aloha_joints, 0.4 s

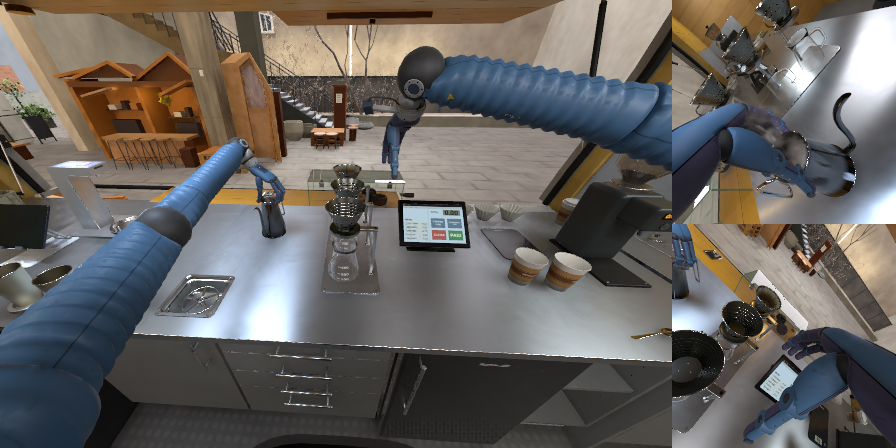R joints 110 40 -87 107 -105 86 -113, 713 -114 404, 0 0 -100, 100 0 0, 116, tips 15 -27 139, 23 111 142, 6 111 142, -11 111 137. L joints 80 24 -49 34 91 -102 -87, 949 345 167, 0 0 -100, 14 99 0, 72, tips 15 6 144, 24 -80 142, 6 -82 142, -10 -77 138. Torso joints 438. Camera 91 5 607, 84 4 -54, 5 -100 0
[1.396, 0.417, -0.850, 0.591, 1.588, -1.777, -1.525, 0.62, 0.015, 0.006, 0.144, 0.024, -0.080, 0.142, 0.006, -0.082, 0.142, -0.010, -0.077, 0.138, 1.924, 0.704, -1.519, 1.873, -1.833, 1.503, -1.970, 1.00, 0.015, -0.027, 0.139, 0.023, 0.111, 0.142, 0.006, 0.111, 0.142, -0.011, 0.111, 0.137, 0.438]

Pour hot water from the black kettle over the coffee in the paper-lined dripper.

[1.410, 0.416, -0.844, 0.592, 1.586, -1.791, -1.517, 0.45, 0.014, -0.004, 0.145, 0.023, -0.072, 0.141, 0.006, -0.076, 0.141, -0.010, -0.073, 0.137, 1.925, 0.704, -1.519, 1.874, -1.833, 1.503, -1.969, 1.00, 0.015, -0.027, 0.139, 0.023, 0.111, 0.142, 0.006, 0.111, 0.142, -0.011, 0.111, 0.137, 0.439]
